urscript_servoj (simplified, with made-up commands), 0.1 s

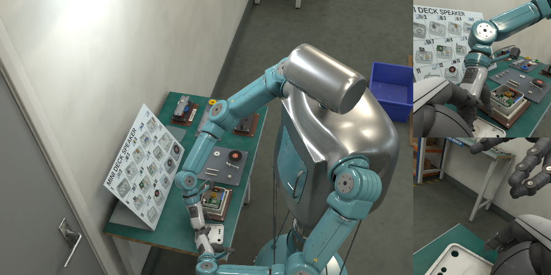R joints 51 17 -80 58 101 -48 -45, 416 -21 833, -32 10 -94, 31 95 0, 67, tips 15 -10 124, 15 101 125, 6 44 75. L joints 37 22 -37 67 94 -82 -28, 398 85 938, -64 -37 -67, -50 86 0, 96, tips 15 12 123, 21 -106 124, 4 -106 125. Torso joints 427. Base. Camera 556 856 2367, -12 -65 -75, -97 25 -6
right: servoj([0.8947, 0.3025, -1.3942, 1.0192, 1.7542, -0.8372, -0.7916])
right: rq_move(76)
right: set_thumb([0.015, -0.010, 0.124])
right: set_index([0.015, 0.101, 0.125])
right: set_middle([0.006, 0.044, 0.075])
left: servoj([0.6392, 0.3894, -0.6526, 1.1653, 1.6388, -1.4232, -0.4930])
left: rq_move(0)
left: set_thumb([0.015, 0.012, 0.123])
left: set_index([0.021, -0.106, 0.124])
left: set_middle([0.004, -0.106, 0.125])
set_torso([0.427])
set_base([0.000, 0.000, 0.0000])

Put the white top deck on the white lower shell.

right: servoj([0.8759, 0.2752, -1.3810, 0.9584, 1.7643, -0.8378, -0.8424])
right: rq_move(77)
right: set_index([0.015, 0.103, 0.125])
